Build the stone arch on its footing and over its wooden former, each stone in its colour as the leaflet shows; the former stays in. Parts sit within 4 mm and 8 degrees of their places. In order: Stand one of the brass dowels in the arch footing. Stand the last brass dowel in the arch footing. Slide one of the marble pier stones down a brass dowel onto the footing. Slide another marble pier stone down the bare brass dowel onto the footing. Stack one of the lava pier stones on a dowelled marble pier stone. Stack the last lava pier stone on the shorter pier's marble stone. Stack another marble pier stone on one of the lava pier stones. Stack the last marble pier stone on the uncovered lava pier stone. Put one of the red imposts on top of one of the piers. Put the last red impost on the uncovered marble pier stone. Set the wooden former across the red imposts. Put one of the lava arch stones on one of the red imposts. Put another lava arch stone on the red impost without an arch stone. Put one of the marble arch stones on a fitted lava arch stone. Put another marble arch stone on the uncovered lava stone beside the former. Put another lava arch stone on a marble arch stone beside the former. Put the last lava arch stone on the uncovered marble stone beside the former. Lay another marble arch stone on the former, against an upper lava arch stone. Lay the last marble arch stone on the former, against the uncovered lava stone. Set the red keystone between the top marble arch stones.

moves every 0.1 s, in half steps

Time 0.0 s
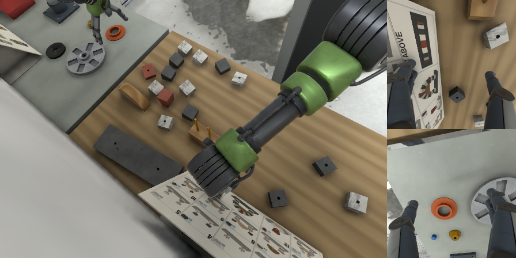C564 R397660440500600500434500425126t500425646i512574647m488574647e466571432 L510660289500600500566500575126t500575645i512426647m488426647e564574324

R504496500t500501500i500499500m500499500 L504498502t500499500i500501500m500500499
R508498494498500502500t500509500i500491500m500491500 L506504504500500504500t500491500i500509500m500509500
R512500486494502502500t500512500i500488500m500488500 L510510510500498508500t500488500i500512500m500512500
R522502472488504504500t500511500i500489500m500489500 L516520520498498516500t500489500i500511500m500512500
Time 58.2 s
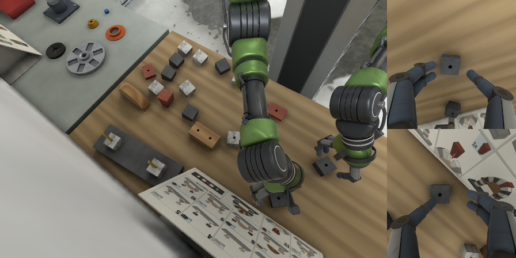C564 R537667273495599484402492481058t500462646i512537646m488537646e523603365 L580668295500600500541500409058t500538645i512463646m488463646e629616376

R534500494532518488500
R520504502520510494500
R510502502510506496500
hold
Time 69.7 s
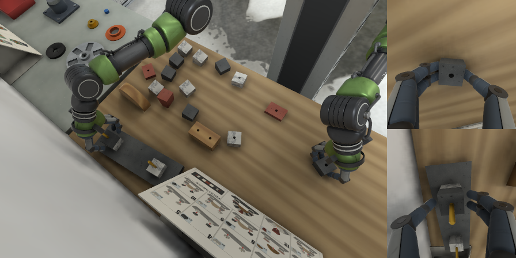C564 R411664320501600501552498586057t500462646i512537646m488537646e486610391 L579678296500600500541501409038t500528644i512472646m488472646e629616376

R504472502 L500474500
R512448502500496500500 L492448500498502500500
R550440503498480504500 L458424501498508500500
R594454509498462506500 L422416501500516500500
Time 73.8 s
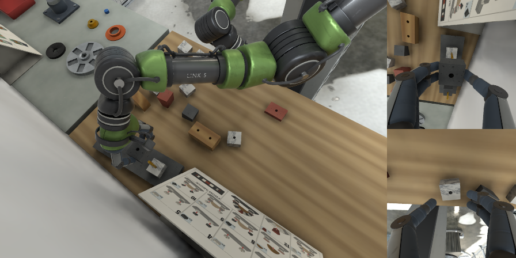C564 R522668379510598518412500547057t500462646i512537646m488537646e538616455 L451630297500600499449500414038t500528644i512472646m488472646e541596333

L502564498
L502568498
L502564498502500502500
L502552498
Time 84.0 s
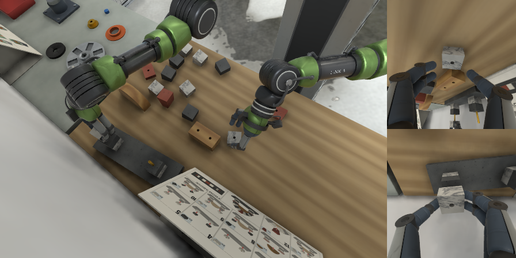C564 R411651321490598482586499449038t500472644i512528646m488528646e489609385 L514670321460591505487500401057t500538645i512464646m488464646e624621353

R504550502 L502558502t500488500i500512500m500512500
R502536502 L502548500t500488500
L502528500t500497500i500502500m500502500
R502506502t500516496i500486497m500486497 Lt500492498i500505499m500505499
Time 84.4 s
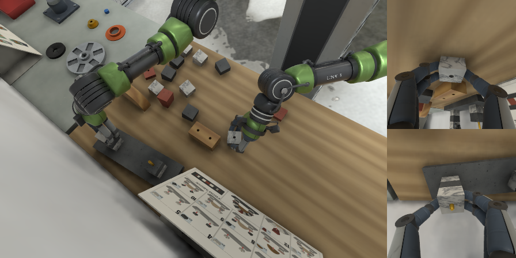C564 R411657321490598482586499449038t500472644i512528646m488528646e490609386 L514678321460591505487500401042t500530646i512471647m488471647e624621353

Rt500505499i500495499m500495499 Lt500484494i500512496m500512496
Rt500499500i500501500m500501500 Lt500479492i500517495m500517495
Rt500498500i500502500m500502500
Rt500497500i500503500m500503500 Lt500479493i500518495m500518495
Rt500496500i500504500m500504500
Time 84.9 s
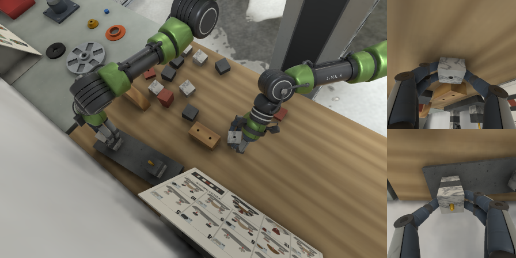C564 R411657321490598482586499449043t500469645i512530646m488530646e490609386 L514678321460591505487500401038t500527644i512472646m488472646e624621353

Rt500493500i500507500m500507500 Lt500480494
hold
Rt500496501
hold
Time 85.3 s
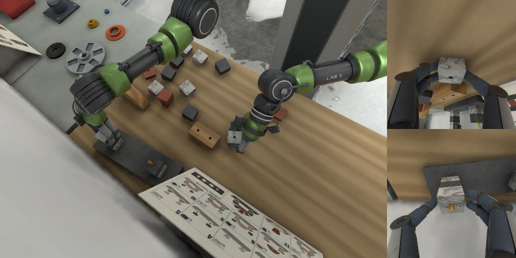C564 R411657321490598482586499449057t500462646i512537646m488537646e490609386 L514678321460591505487500401038t500527644i512472646m488472646e624621353

hold
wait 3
R502468506 L500472500500502500500
R500440514498502502500t500496500i500504500m500504500 L498442500500504502500
R489422540492510506500t500489500i500510500m500510500 L482406496498508508500
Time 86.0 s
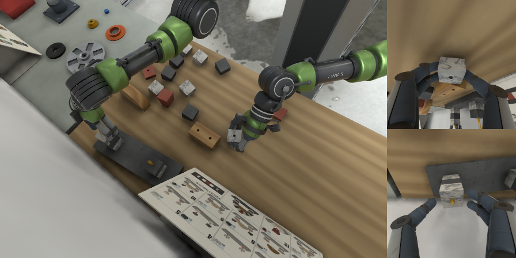C564 R411651322489598481586499448061t500461646i512538646m488538646e490609386 L514672321459591506485500401038t500527644i512472646m488472646e624621353

R477426572488520510500t500490500i500510500 L464388490496514512500
R471446608488530510500m500507500 L434386479494520514500
R476466632490536508500 L410396469494522514500
R490494648494540502500 L389412461494522510500
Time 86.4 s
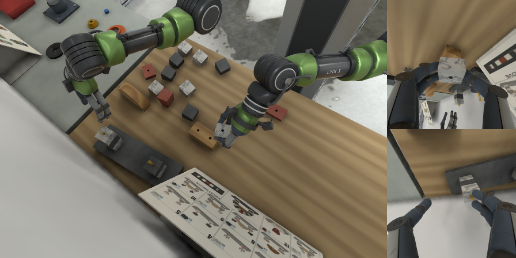C564 R406642340481595477575500434077t500452646i512547646m488547646e492613394 L502654317453588508475496403038t500527644i512472646m488472646e617622352

R506514652500540498500 L379422456494522508500
R524530650504536494500 L373434452496520504500
R538538644506534492500 L371442448498520500500
R550548639508534488500 L367448446498520496500
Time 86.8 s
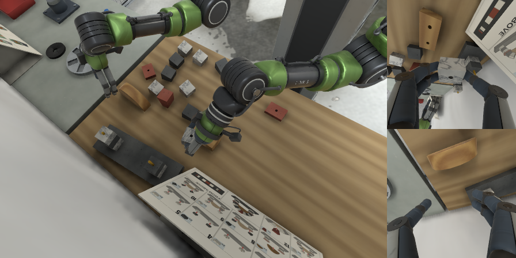C564 R410648365480596483560498420078t500452646i512547646m488547646e499619406 L480644309453588512463494407038t500527644i512472646m488472646e594622346

R560554633510532486500 L367454446500520492500
R568562625512530482500 L371462446502520490500
R576566617514528478500 L379474448502520488500
R579570607514524476500 L407490457502516488500
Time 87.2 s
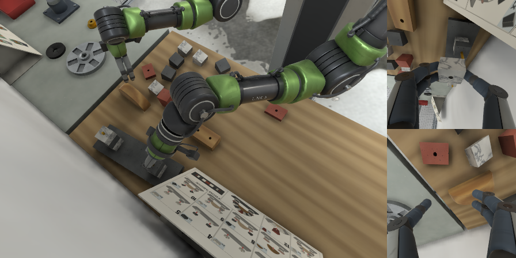C564 R421658386488599492544498410078t500452646i512547646m488547646e509622415 L458639300461590519452497412038t500527644i512472646m488472646e569615336

R579568595514522476500 L436506471502510492500
R567562571512516480500 L468512484502506494500
R551550549510512486500 L486510492
R530534528
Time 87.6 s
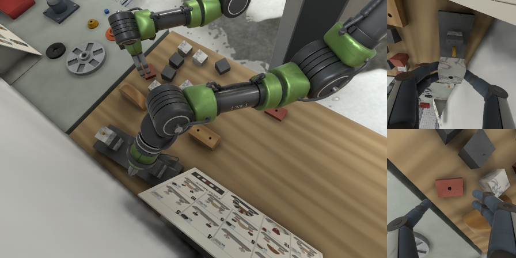C564 R432669398499600499536499407078t500452646i512547646m488547646e516623419 L452640297466592521448500414038t500527644i512472646m488472646e559609331

R516520514504504496500
hold
hold
hold
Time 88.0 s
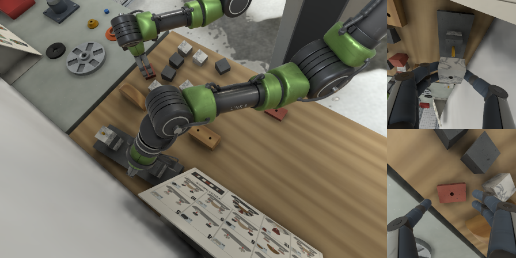C564 R433671399500600500535500406078t500452646i512547646m488547646e517623420 L451641297465591521448500414038t500527644i512472646m488472646e559609331

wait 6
R504498500
hold
hold
L502516496
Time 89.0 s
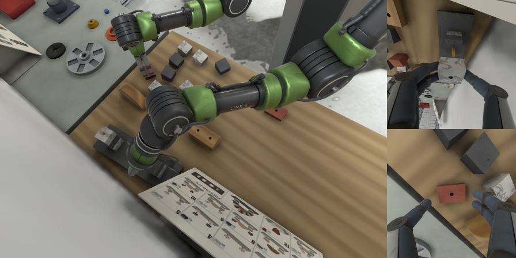C564 R433671399500600500535500406078t500452646i512547646m488547646e517623420 L451641297465591521448500414038t500527644i512472646m488472646e559609331

L502534494502500500500
L502538494
L502528496
L504516500
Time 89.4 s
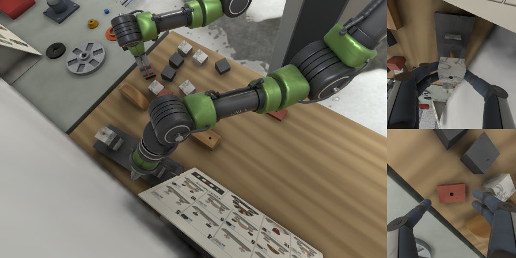C564 R433671399500600500535500406078t500452646i512547646m488547646e517623420 L451647296466591522448501414038t500527644i512472646m488472646e559609331

R502498500 L504510502500500502500
L504510502
L504512502
L502510500
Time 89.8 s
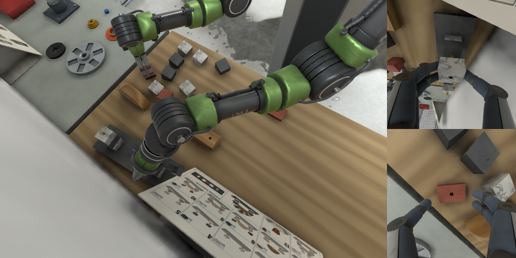C564 R433671399500600500535500406078t500452646i512547646m488547646e517623420 L451649296465591522448501414038t500527644i512472646m488472646e560609331

hold
hold
hold
hold
R504522500 L504522502
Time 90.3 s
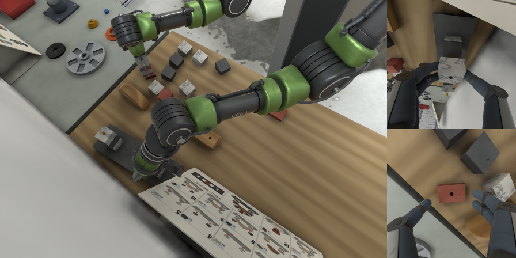C564 R433671399500600500535500406078t500452646i512547646m488547646e517623420 L451649296465591522448501414038t500527644i512472646m488472646e560609331

R506544500t500504500i500496500m500496500 L506544502
R506550500t500511500i500488500m500488500 L506550502
R504540500t500511500i500488500m500488500 L504534502
R502522500t500502500i500498500m500498500 L504516500
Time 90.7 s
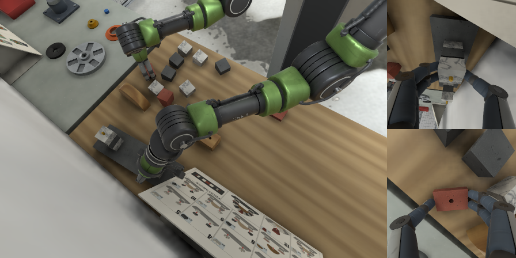C564 R433679399500600500535500406061t500460646i512538647m488538647e518623420 L451657296465591522448501414038t500527644i512472646m488472646e560610331

Rt500509498i500493499m500493499 L504506500t500485496i500514496m500514496
Rt500518496i500487498m500487498 L504500500500500500500t500495499i500505499m500505499
Rt500524494i500482497m500482497 Lt500501500i500499500m500499500
Rt500522495i500482497m500482497 Lt500502500i500498500m500498500
Rt500523495i500479497m500479497 Lt500503500i500497500m500497500
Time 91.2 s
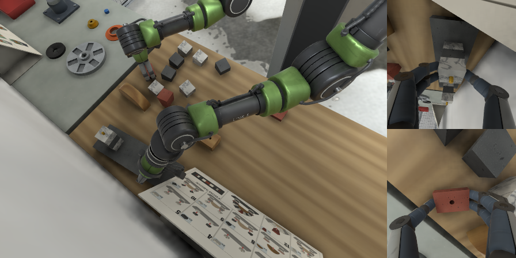C564 R433679399500600499535500406058t500463645i512538646m488538646e518623420 L451657296465591522448501414043t500530645i512470646m488470646e560610331

Lt500503500i500496500m500496500
Lt500507500i500494500m500494500
Rm500479496
Lt500505501
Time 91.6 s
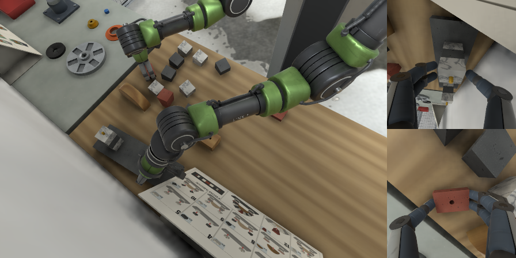C564 R433679399500600499535499406058t500463645i512538646m488538646e518623420 L452657296465591522448501414054t500536645i512465646m488465646e560610331

Li500498501m500498501
hold
Li500499500
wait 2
R502474496500498502500 L508462504504498502500
R502446488498494504500 L514430514508492504500t500504500i500496500m500496500
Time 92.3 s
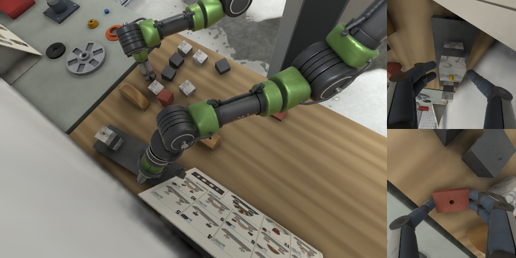C564 R433678399500600499535499406058t500463645i512538647m488538646e518623420 L452655296465591523449501414058t500538645i512463646m488463647e561610331

R498416464492484512500 L521418546524476510500t500510500i500490500m500490500
R495402436488474518500 L527432584540460515500
R491402408486466522500 L531454602552448519500
R487412388488462520500 L535474600558444519500
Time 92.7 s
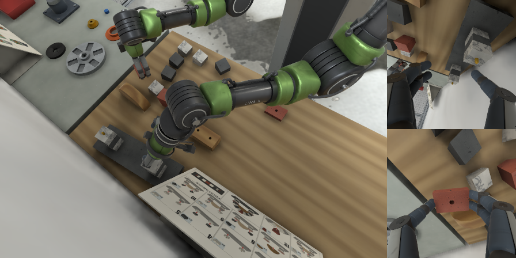C564 R431662388490599492549498413058t500463645i512538647m488538646e519623420 L456644310450581532469518407076t500547645i512454646m488454647e567614335

R478426376490462516500 L541494587560442517500
R470436368492462512500 L545508573560440515500
R466446364496464508500 L551520559560440513500
R464452364500466504500 L557528549560440511500
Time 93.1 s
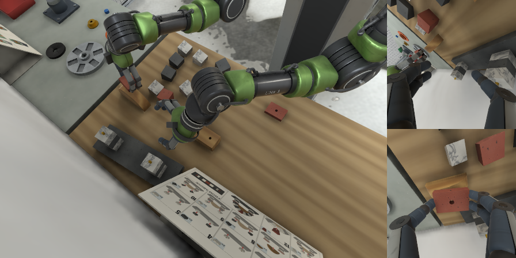C564 R426652365486598487567499426058t500463645i512538647m488538646e511622414 L462645322431563536499549413077t500548645i512454646m488454647e580619341

R462456362502468500500 L561534541560440509500
R460460363506470498500 L564538537560440505500
R458464361510472494500 L564538535560438503500
R456468363514474492500 L564536535560438501500
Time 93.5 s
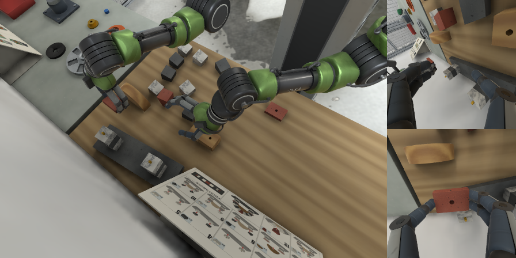C564 R419646342490599489579501438058t500463645i512538647m488538646e498617398 L472651328417549528524576439077t500548645i512454646m488454647e595622346

R458474373516476488500 L566534533558438499500
R461482389516480488500 L568532533558438497500
R471496416514486488500t500522496i500480496m500480496 L568530531556436495500
R481508444510490492500 L570528531556436495500
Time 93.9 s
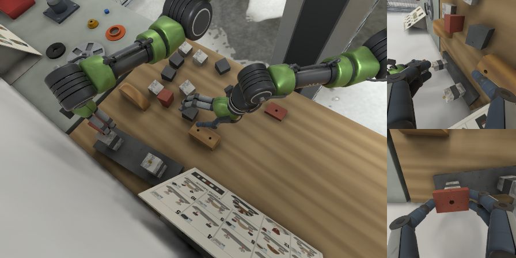C564 R412644324499600498585500447058t500463645i512538647m488538646e486605381 L483656333411544511541589480077t500548645i512454646m488454647e609623350

R492512468 L570524527556436493500
R496508484502498498500 L572522525554436491500
L574520521554436489500
R500500498500500500500 L574520519552434487500
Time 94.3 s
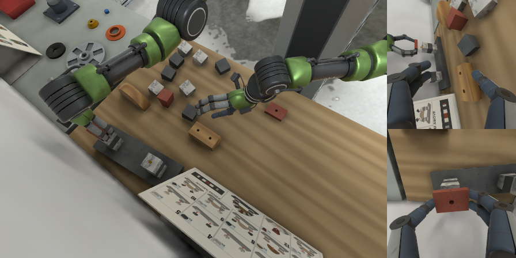C564 R411646320500600500586500449058t500462645i512538647m488538646e483601376 L496660337413548491544586525077t500548645i512454646m488454647e620622352

L574518515552434485500
L574518515552434483500
R502498502 L574514513552434481500
L574514513550434481500
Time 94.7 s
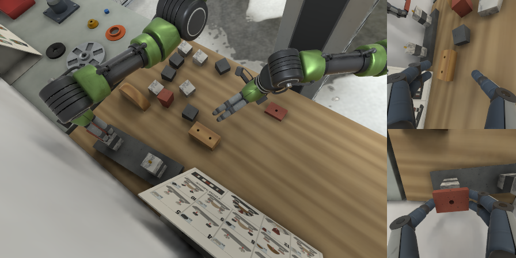C564 R411646320500600500586500449058t500462645i512538647m488538646e483601376 L508663339425561475534568565077t500548645i512454646m488454647e629620352

L576512513550434479500
L576510513548434479500
L574506511548432477500
L572506511548432477500
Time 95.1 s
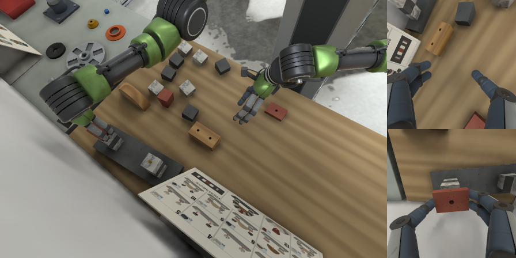C564 R411646320500600500586500449058t500462645i512538647m488538646e483601376 L521665340445577469510543590077t500548645i512454646m488454647e635618353

L568504511546432475500
L568504511546434473500
L566502509546434473500
L566502509544432471500
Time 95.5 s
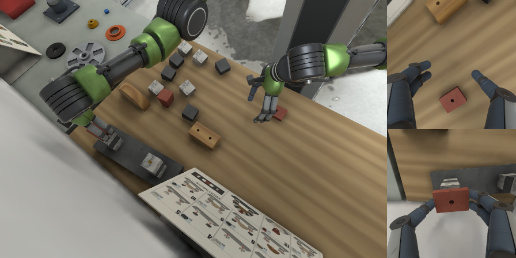C564 R411646320500600500586500449058t500462645i512538647m488538646e483601376 L533667342469592475477518596077t500548645i512454646m488454647e639617355

L564502509542432471500
L562504509542432469500
L560506509542432469500
L556506509542434467500
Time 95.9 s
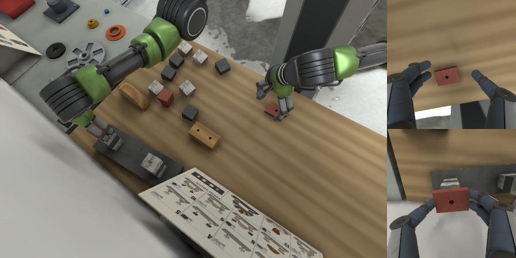C564 R411646320500600500586500449058t500462645i512538647m488538646e483601376 L544667344493599492443503582077t500548645i512454646m488454647e640616360

L548512509536440472500
L540520509530450476500
L526518508520466484500
L516512504512482490500
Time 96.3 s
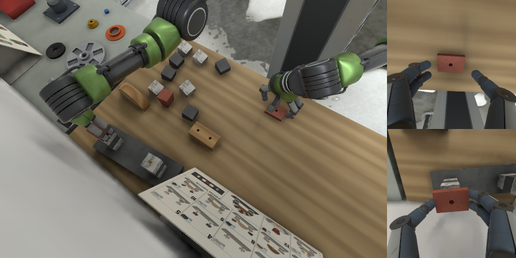C564 R411646320500600500586500449058t500462645i512538647m488538646e483601376 L550670345507599509423500563077t500548645i512454646m488454647e640615364

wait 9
L500500502
hold
hold
L500500502
hold
